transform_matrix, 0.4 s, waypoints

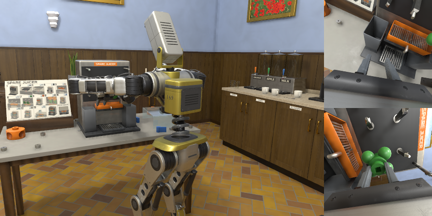R 609 -20 285, 98 -21 0, 0 0 100, 37. L 561 148 235, 64 0 -77, 0 -100 0, 40. Base. Camera -953 861 565, 76 -62 -21, -63 -78 2
right matrix: 0.212 -0.005 0.977 0.609 0.977 -0.001 -0.212 -0.020 0.002 1.000 0.004 0.285; gripper: 0.037
left matrix: 0.770 0.000 0.638 0.561 0.000 -1.000 0.000 0.148 0.638 0.000 -0.770 0.235; gripper: 0.040
base: 0.000 0.000 0.000

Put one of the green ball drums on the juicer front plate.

right matrix: 0.209 -0.002 0.978 0.613 0.978 0.003 -0.209 -0.020 -0.002 1.000 0.002 0.286; gripper: 0.027
left matrix: 0.769 0.000 0.639 0.561 0.000 -1.000 0.000 0.148 0.639 0.000 -0.769 0.236
